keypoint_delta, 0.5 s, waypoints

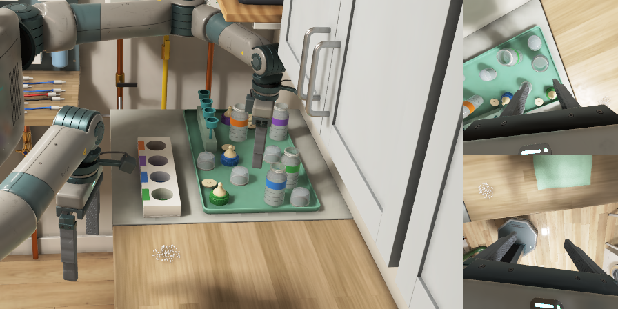R -212 869 1094, 0 100 0, -12 0 -99, 128. L 138 923 1579, 0 100 0, -12 0 -99, 65. Base. Camera 1052, 4 51 86, 100 -8 0

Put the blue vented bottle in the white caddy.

R500500500 L551529488501499500501500500 B500500500
